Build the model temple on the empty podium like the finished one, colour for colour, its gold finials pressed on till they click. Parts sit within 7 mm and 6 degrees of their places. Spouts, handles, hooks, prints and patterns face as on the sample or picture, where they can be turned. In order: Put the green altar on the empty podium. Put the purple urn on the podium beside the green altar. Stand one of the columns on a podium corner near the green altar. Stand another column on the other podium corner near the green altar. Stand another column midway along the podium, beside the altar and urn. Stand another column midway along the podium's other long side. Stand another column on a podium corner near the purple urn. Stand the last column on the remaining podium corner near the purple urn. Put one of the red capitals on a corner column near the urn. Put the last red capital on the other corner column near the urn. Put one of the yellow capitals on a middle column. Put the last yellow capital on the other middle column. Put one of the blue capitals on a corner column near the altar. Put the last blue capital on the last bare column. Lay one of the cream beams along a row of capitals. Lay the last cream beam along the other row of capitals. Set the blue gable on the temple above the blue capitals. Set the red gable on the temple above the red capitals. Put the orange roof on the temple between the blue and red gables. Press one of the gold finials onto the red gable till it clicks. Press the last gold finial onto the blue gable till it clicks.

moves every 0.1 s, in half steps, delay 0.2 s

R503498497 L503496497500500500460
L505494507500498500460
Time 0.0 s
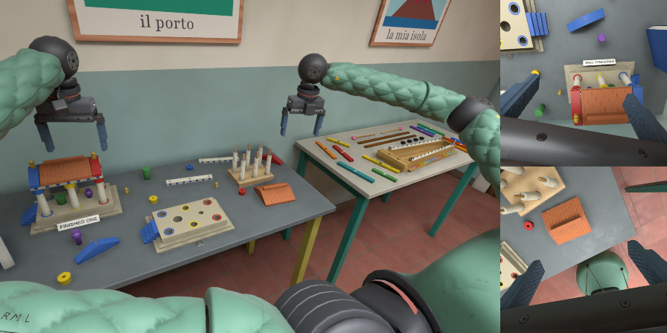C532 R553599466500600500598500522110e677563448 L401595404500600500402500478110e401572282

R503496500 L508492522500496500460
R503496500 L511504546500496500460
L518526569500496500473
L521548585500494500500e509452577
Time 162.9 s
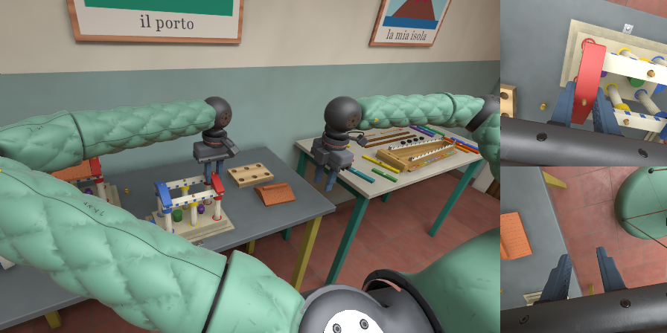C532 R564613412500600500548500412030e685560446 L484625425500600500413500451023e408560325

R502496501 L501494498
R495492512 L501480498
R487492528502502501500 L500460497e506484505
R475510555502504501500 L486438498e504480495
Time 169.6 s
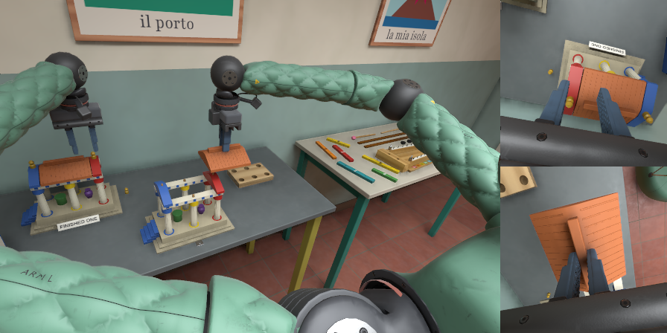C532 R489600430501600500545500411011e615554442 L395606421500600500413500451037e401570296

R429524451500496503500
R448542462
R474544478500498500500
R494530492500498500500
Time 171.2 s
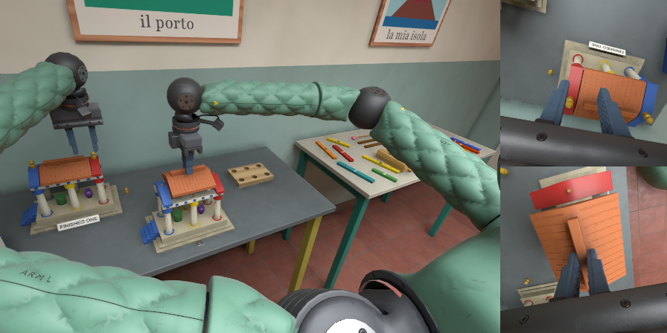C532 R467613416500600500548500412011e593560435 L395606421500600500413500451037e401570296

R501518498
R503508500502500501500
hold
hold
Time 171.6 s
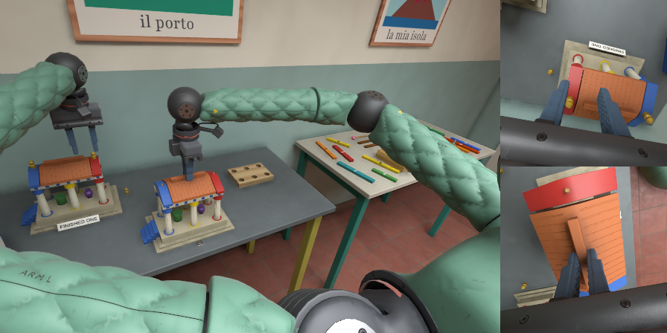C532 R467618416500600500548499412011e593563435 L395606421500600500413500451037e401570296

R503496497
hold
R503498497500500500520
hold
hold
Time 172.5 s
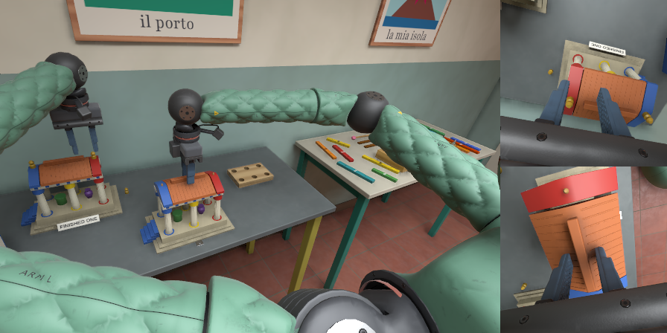C532 R467619416500600500548500412031e593563435 L395606421500600500413500451037e401570296

R513456531500486500500
R521458559500482500500
R529478587500478500500
R533502595500478500500
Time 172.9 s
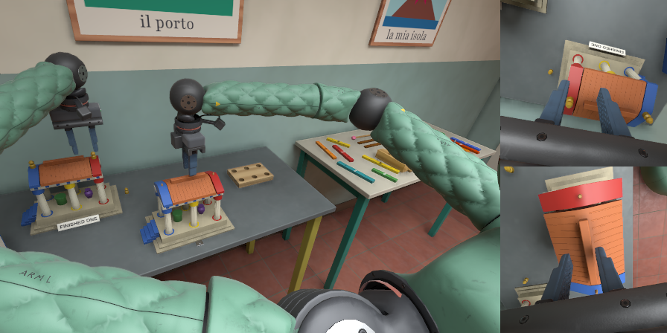C532 R469612420500600500555500416031e594561435 L395606421500600500413500451037e401570296

R533518598500478500500
R532524596502478501500
R531536594502476501500 L503496497
R531546588500478500500
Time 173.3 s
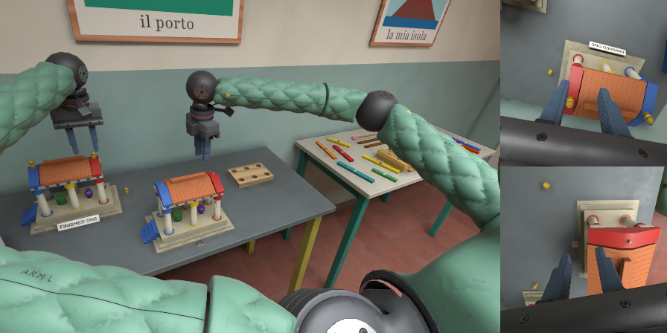C532 R475614441500600500568500426031e601563439 L395606421500600500413500451037e401570296

R527560580500478500500
R523572569502478501500
R519586555503476500500
R515592541500478500500
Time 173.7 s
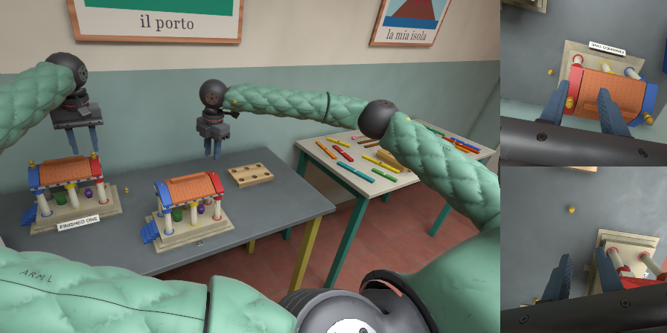C532 R480625459500600499579500439031e606570443 L395606421500600500413500451037e401570296

R510596526500478500500
R509594518502478501500
R505574507502478501500
R503548503502480501500
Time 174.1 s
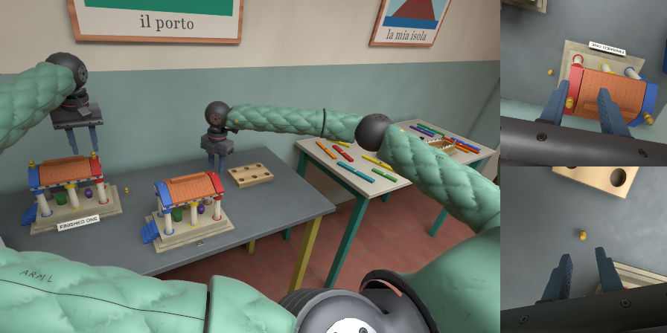C532 R483646468500600499588499453031e608582445 L395606421500600500413500451037e401570296

R501522498500486500500
hold
R503498497
hold
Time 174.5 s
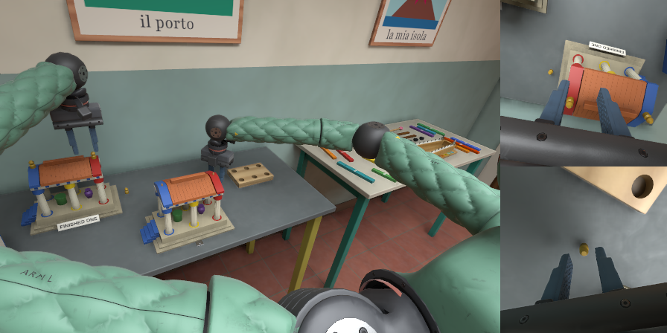C532 R483655469500600500593500464031e608588445 L395606421500600500413500451037e401570296

R503496500
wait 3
R503494500
hold
hold
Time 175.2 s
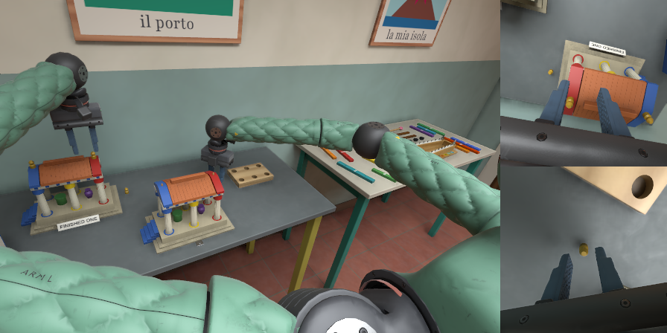C532 R483655469500600500593500464031e608588445 L395606421500600500413500451037e401570296

hold
R501512498
R501528498
R501532498
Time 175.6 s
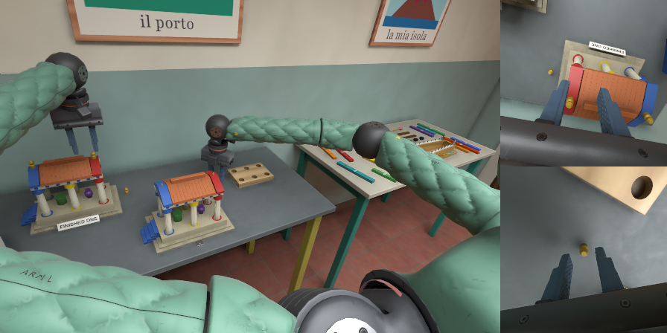C532 R483655469500600500593500464031e608588445 L395606421500600500413500451037e401570296

R503524497
R503512497
hold
hold
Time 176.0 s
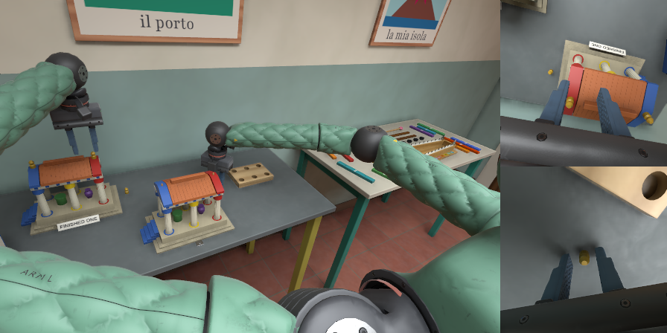C532 R483662469500600500593500464031e608592445 L395606421500600500413500451037e401570296

hold
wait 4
R501498498502500501469
hold
hold
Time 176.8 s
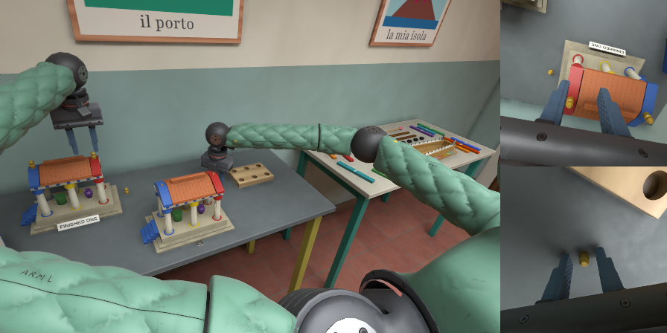C532 R483662469500600500593500464031e608592445 L395606421500600500413500451037e401570296

hold
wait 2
R504486498
R504472498
R502448494
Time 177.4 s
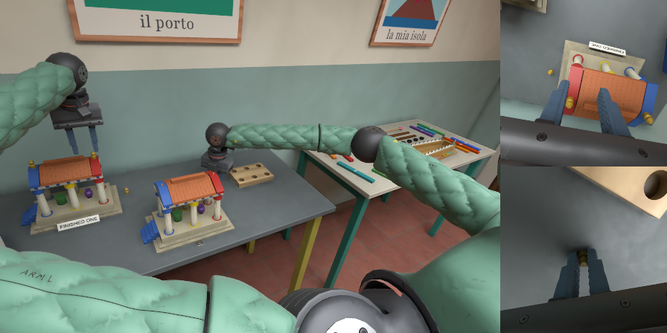C532 R483662469500600500593500464012e608592445 L395606421500600500413500451037e401570296

R502424488
R504406480
R503398471
R503402456
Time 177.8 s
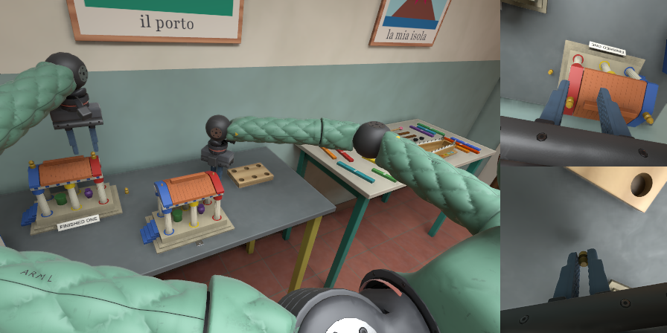C532 R483653468500600500593500464012e609587445 L395606421500600500413500451037e401570296

R502408444
R502418434
R504424423
R505432416
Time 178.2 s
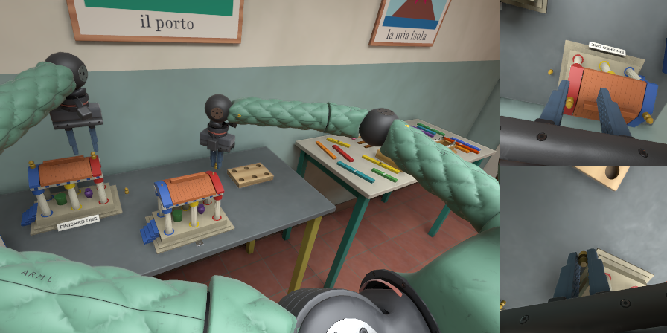C532 R483633459500600501593501464012e610576445 L395606421500600500413500451037e401570296

R503438412
R503444409498500499500
R503454409e479474488
R504472423
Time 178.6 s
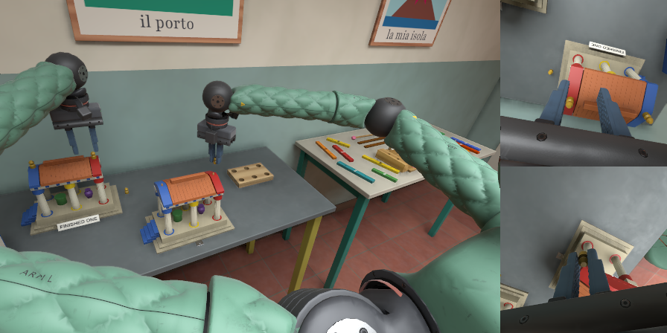C532 R484619442499600501593501464012e611568444 L395606421500600500413500451037e401570296

R503492446
R503506471
hold
R503500497
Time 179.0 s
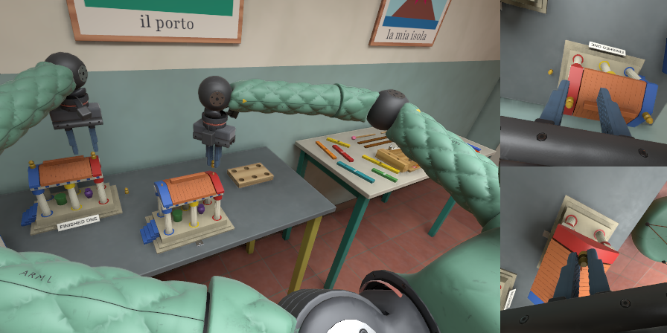C532 R484613427500600501593500464012e610563443 L395606421500600500413500451037e401570296

hold
hold
R504504498
R504512498
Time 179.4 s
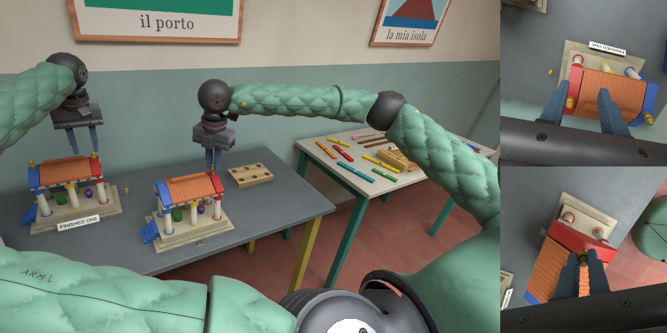C532 R484614425500600500593500464012e610563443 L395606421500600500413500451037e401570296

R504514498
R503508500
R501506498
R503506497
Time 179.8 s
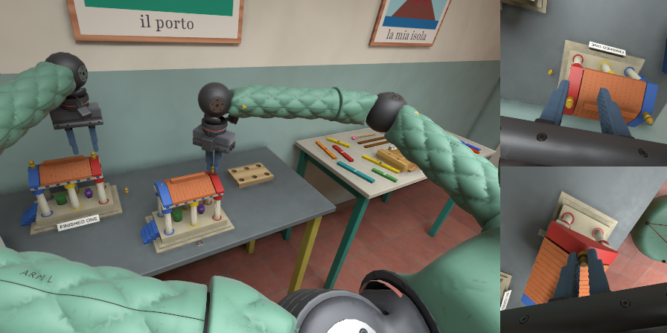C532 R484616425500600500593500464012e610565443 L395606421500600500413500451037e401570296

R503506497
R503508500
R503512500
R503516500
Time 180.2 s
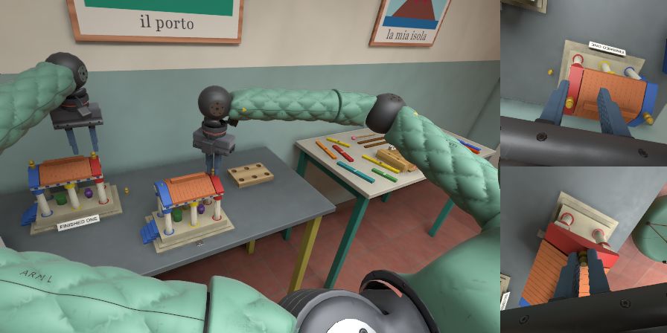C532 R484618425500600500593500464012e610565443 L395606421500600500413500451037e401570296

R501516498
hold
hold
R503506500500500500515 L501496498500500500494
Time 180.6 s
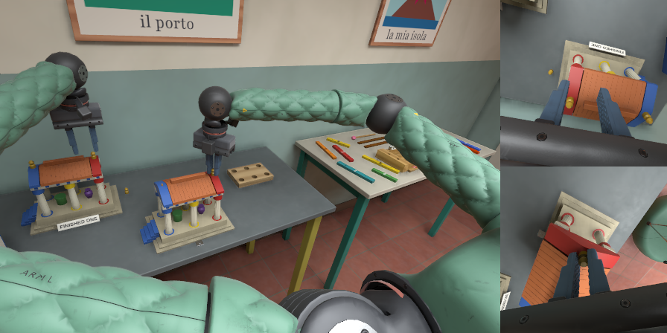C532 R484618425500600500593500464012e610566443 L395606421500600500413500451037e401570296

R504500498
R503496497
R503490497
L505492497
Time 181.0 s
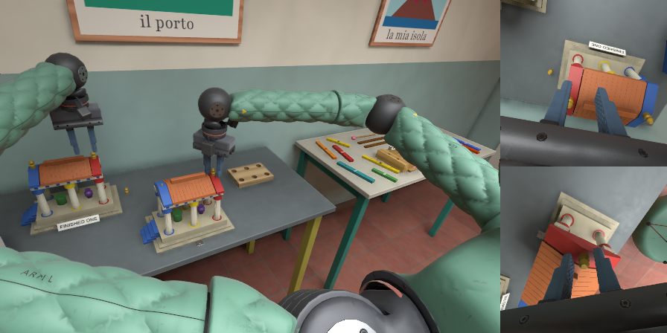C532 R484619425500600500593500464027e610566443 L395606421500600500413500451031e401570296

R504492498 L504492498
R504478498 L503478500500492503500
R510460498 L500456500503484505500
R538448495 L501424498503482505500
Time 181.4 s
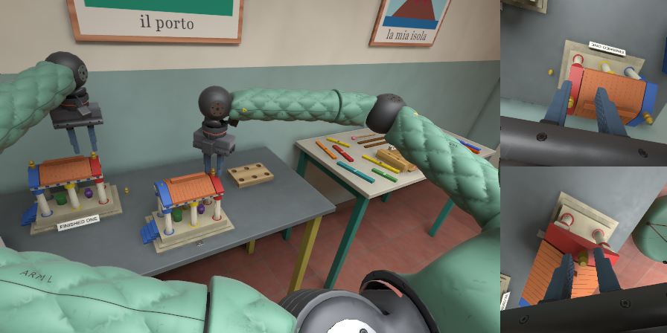C532 R484618425500600500593500464027e610566443 L395605421500600500413500450031e401570296

R572446492 L503398497503482505500
R599456491 L504382501503482505500e510456526
R610472490 L504382501504482508500
R611488491 L502382501504482508500
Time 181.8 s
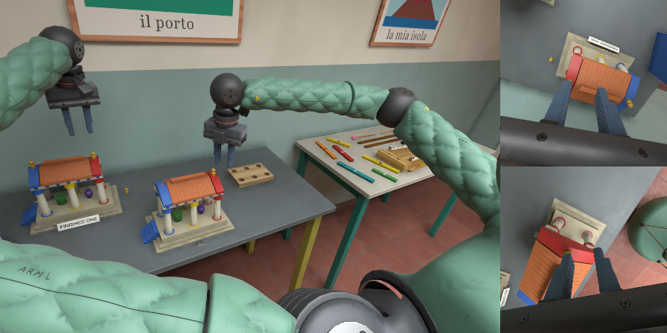C532 R494608424500600500593500464027e617561444 L395589421496600502421498439031e402567297

R607500490 L500382503503480505500
R577516491 L504390511503480505500e517448542
R546524494 L511406522502482507500e520444548
R521518497 L518448538502482507500
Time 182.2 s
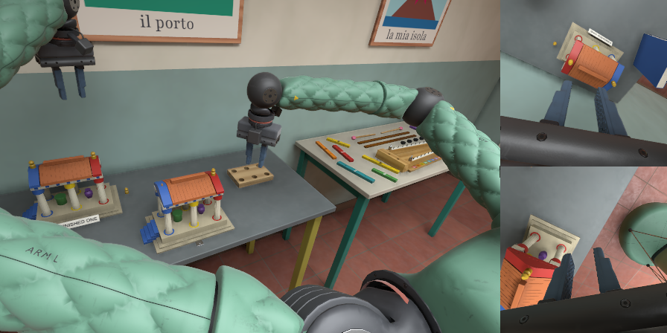C532 R517607423499600501593501464027e638560449 L395564422491600504430497429031e404558302

R507506498 L522498552503482505500
L524548559503482505500
L525578557505482507500
L526594550505482507500e502516535
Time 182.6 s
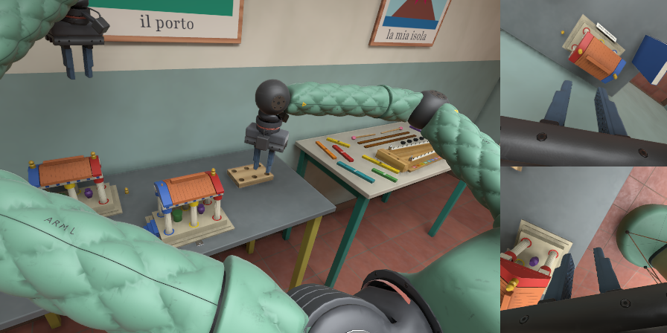C532 R520610422500600500593500464027e643562449 L398557431486599504440495420031e407549310

R504496498 L522598542503482505500e502516533
L519602537503480505500e500522531
L516602531505482507500e499526530
L512606526505482507500e498528527
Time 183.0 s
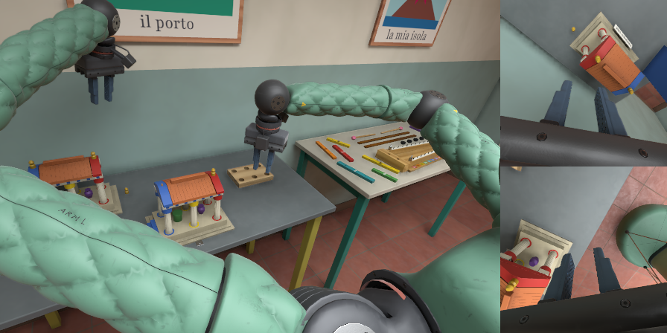C532 R520610422500600500593500464027e643562449 L403578442481598504452495412031e408552316

L511610522503482505500e498530527
L508608515505482504500e498530524
L507608511505482507500e499528523
L505612504505480507500e499530523
